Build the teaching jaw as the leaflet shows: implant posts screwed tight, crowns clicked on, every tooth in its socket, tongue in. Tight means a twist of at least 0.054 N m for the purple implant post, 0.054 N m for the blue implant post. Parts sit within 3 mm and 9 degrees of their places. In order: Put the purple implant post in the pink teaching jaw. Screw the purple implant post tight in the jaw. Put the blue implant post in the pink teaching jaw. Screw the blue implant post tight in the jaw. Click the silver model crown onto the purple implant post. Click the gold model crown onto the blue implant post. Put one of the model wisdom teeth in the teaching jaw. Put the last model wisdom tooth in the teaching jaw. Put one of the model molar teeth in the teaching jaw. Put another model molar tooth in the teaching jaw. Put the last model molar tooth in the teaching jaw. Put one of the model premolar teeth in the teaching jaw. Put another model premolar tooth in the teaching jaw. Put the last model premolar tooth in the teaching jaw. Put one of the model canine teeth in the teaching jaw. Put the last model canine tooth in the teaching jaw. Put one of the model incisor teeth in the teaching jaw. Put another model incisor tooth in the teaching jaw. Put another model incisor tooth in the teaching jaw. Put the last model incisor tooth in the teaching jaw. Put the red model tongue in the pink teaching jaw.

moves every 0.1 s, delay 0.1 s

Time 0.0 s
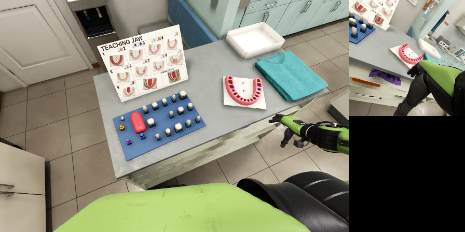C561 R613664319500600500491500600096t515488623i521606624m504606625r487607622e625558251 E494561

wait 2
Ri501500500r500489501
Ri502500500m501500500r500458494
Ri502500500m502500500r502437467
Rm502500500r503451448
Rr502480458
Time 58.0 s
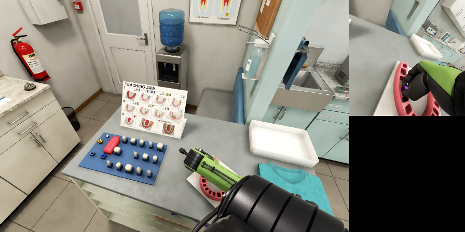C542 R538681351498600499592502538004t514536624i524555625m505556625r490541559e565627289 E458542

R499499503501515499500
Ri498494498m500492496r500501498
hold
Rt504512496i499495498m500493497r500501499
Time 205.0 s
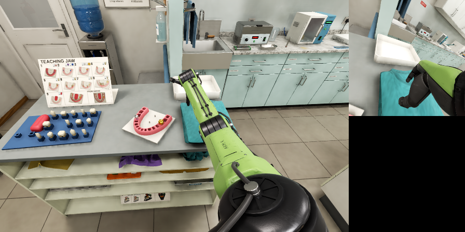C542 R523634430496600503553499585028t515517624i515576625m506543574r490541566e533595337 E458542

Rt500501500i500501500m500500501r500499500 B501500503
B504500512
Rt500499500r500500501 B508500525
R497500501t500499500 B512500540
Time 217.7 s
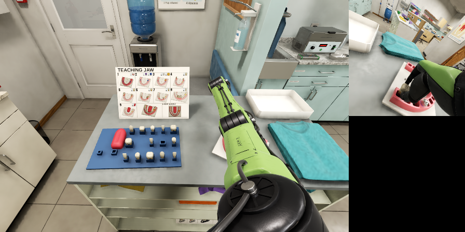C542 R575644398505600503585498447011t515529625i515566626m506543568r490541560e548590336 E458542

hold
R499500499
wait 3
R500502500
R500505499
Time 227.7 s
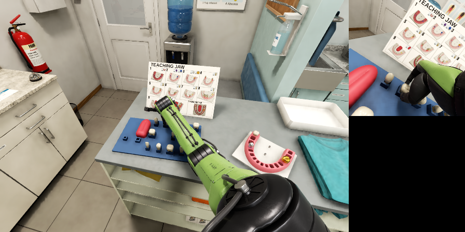C542 R488655411496600500516500599012t515527624i515565625m506543573r490540564e524615322 E458542

R499496500i500496499m500500497r500500497
R499492500m500500497r500501498
R500490499500500499500
R500490499
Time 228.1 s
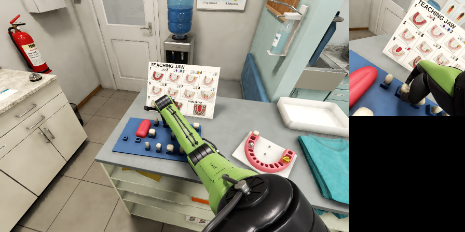C542 R488652411496600500516500599012t515527624i515565625m507544569r490541561e524614323 E458542

R499490500
R499489500
R500482500500500499500
R500475500500500498500
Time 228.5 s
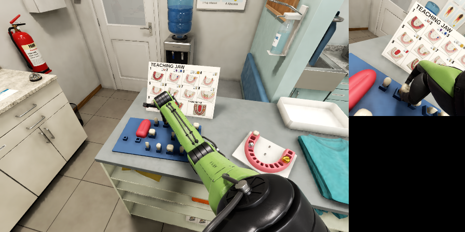C542 R487648410497600500517500599012t515527624i515565625m507544568r490541561e524614323 E458542

R500468500
R500466500499500498500
R500478500
R500492500500500500500
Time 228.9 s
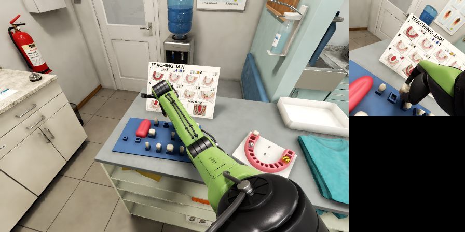C542 R488634411499600500516500599012t515527624i515565625m507544568r490541561e522609327 E458542

hold
hold
hold
hold
R516502511511499501500
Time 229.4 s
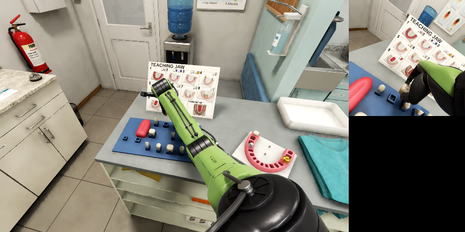C542 R488634411499600500517500599012t515527624i515565625m507544568r490541561e523609327 E458542

R534503521522498501500
R545502522527494501500
R548500517529490500500
R546500509526485499500
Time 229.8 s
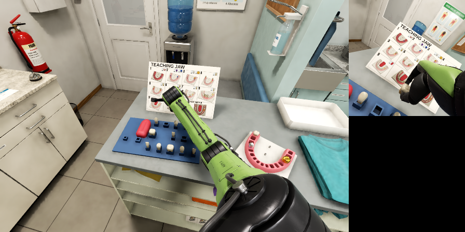C542 R500635419498597526513474596012t515528624i515565625m507544568r490541561e539613323 E458542

R542500502522482497500
R538500497517479496500
R535501495512476495500
R533501492507475495500
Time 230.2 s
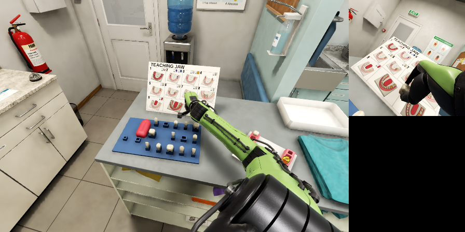C542 R518634422490583555488444582012t515527624i515565625m507544568r490541561e569607315 E458542

R533500491503475495500
R535500489499476494500
R538500488495477494500
R543499486491479494500
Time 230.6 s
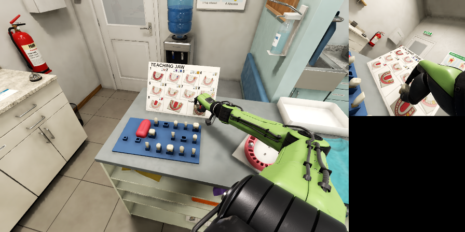C542 R535635417476582552451444566012t515527624i515565625m507544568r490541561e588581315 E458542

R548499484488481493500
R553499482486484493500
R557498479485488494500
R558498477485493495500
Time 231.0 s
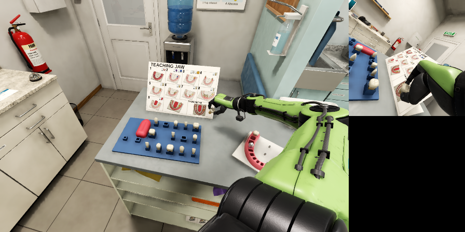C542 R553635410473591532431458560012t515527624i515565625m507544568r490541561e589568318 E458542

R558498475486497495500
R558498474487500495500
R558498472488502495500
R557500470489504495500
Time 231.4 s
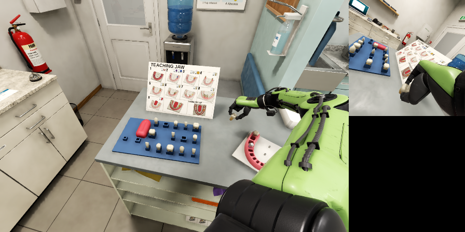C542 R578635399478597511425476562012t515527624i515565625m507544568r490541561e589564320 E458542

R556501469489506495500
R555501467490507495500
R552500466492508496500
R545500468493508496500
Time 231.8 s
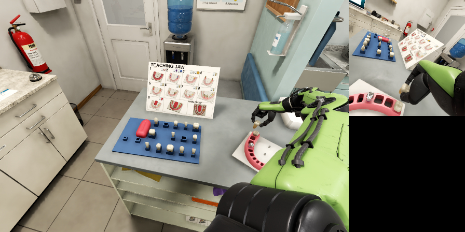C542 R605634383485599495430493571012t515527624i515565625m507544568r490541561e591566316 E458542

R535501473494506497500
R519501485497503498500
R506501495
hold
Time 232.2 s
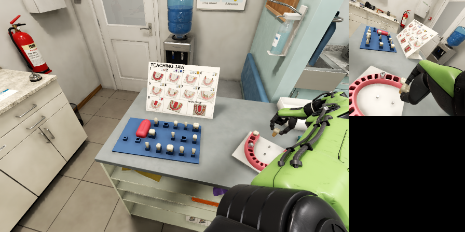C542 R617634374488599490435500576012t515527624i515565625m507544568r490541561e593568314 E458542

R500500500
hold
hold
hold
R500500499
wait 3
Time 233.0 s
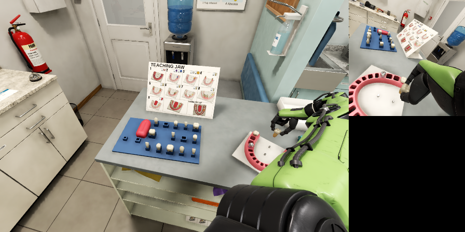C542 R618634374488599490435500576012t515527624i515565625m507544568r490541561e593568314 E458542

B499500504
B494500517
B488500534
R499499500 B482499550
